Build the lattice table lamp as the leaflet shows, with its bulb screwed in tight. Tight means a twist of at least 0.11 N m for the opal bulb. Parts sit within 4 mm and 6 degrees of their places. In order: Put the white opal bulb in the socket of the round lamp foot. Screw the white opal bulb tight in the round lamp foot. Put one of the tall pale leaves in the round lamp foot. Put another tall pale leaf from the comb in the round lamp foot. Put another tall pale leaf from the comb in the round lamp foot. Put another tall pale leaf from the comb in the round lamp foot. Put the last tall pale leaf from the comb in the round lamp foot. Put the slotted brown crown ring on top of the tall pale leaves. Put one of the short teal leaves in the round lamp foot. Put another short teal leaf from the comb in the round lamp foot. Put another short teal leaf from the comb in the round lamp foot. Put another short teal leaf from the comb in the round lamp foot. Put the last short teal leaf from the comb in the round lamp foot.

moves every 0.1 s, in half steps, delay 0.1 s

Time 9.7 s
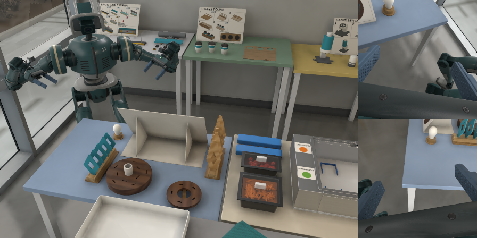C534 R314697642585548478490474404110e230721695 L449700675435557450435494576110e476722756

hold
R500498500 L500498500
R500490500e500490500 L500490500e500490500
R500480500e500478500 L500480500e500480500
R500470500e502468501 L500470500e499470502
R500462500e502462501 L500462500e500460500
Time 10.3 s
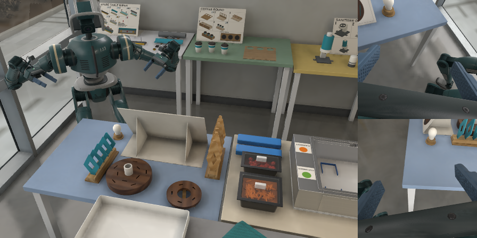C534 R314695642585548478490474404110e230719695 L449698675435557450435494576110e476720756

R500454500e500454497 L500454500e501454498
R500446500e497450493 L500446500e505450496
R500450500e499454494 L500450500e504454498
R500456500e501458498 L500456500e500458500
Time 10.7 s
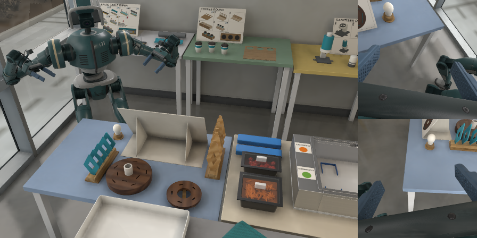C534 R314685642585548478490474404110e230709695 L449688675435557450436494576110e477710755

R500460500e502460501 L500460500e499460502
R500458500e499458502 L500458500e500458500
R500462500e499460502 L500460500e500460500
R500458500e500458500 L500458500e500458500
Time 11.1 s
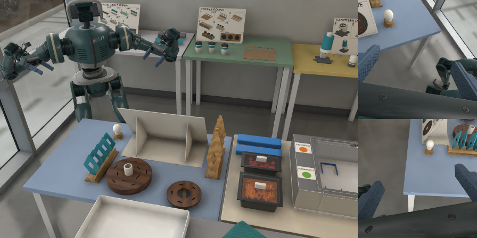C534 R314676642585548478490474404110e230700694 L449679675435557450436494576110e477701755

R500458500e502460501 L500460500e499458502
R500458500e502458501 L500458500e499458502
R500456500e500456500 L500456500e500456500
R500456500e498456499 L500456500e501456498
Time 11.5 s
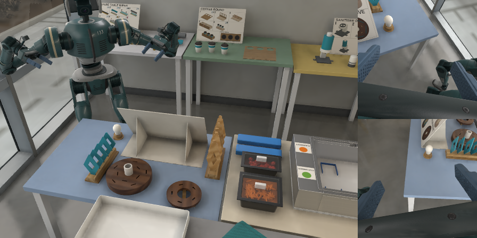C534 R314667642585548478490474404110e230691694 L449670675435557450436494576110e477692755

R500458500e500458500 L500458500e500458500
R500460500e502460501 L500460500e500460500
R500460500e500460500 L500460500e500460500
R500460500e500460500 L500460500e500460500
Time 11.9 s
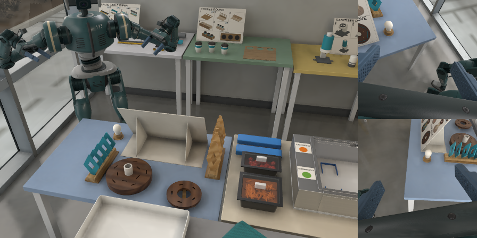C534 R314658642585548478490474404110e230682694 L449661675435557450435494576110e477683755

R500460500e500460500 L500460500e500460500
R500460500e500460500 L500460500e500460500
R500462500e500462500 L500462500e500462500
R500462500e500462500 L500462500e500462500
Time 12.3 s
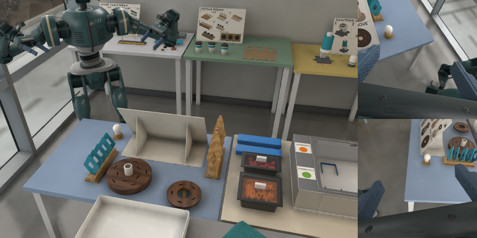C534 R314649642585548478490474404110e230673694 L449652675435557450436494576110e477674755

R500462500e500462500 L500462500e500462500
R500466500e500464503 L500466500e499464502
R500472500e503468507 L500472500e496468502
R500482500e503478507 L500482500e496478502
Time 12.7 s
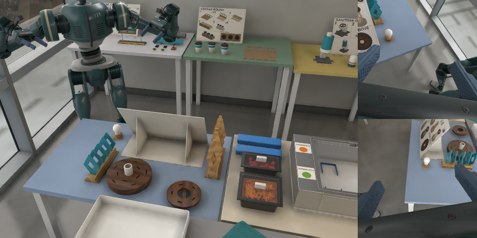C534 R314641642585548478490474404110e230665695 L449644675435557450435494576110e477666755

R500492500e502490504 L500492500
hold
hold
R500498500
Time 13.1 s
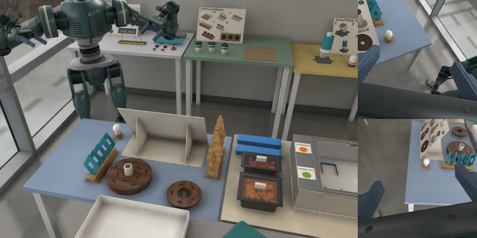C534 R314639642585548478490474404110e230663696 L449642675435557450435494576110e476664756

hold
R498500499 L500498500
R486510495504506505500 L502492497497492500500
R471520489511512512500 L506484492497484500500
R459530486516518516500 L508474489494478501500
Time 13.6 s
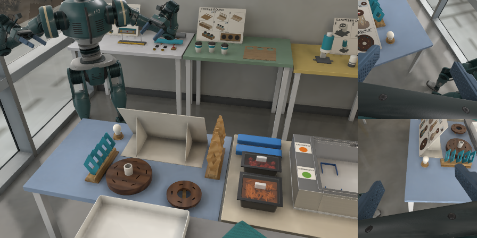C534 R313640642584550478489475404110e230663696 L449642675436557448434494575110e476664756

R451536483519522518500 L510470485493472500500
R448538480523524519500 L512468486493470500500
R449538481525524517500 L512468486493470500500
R451536483523522516500 L512468486493470500500
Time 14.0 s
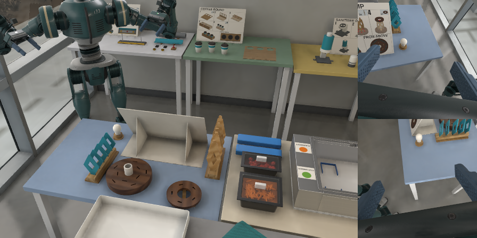C534 R303647638573563474477487404110e229662698 L451636672447554434421497561110e477662758

R454532485520522517500 L512470486493472500500
R463526486517518514500 L510476490493478500500
R473520490513514509500e493486507 L507482493496484499500
R485512494507508505500 L503492495497490500500
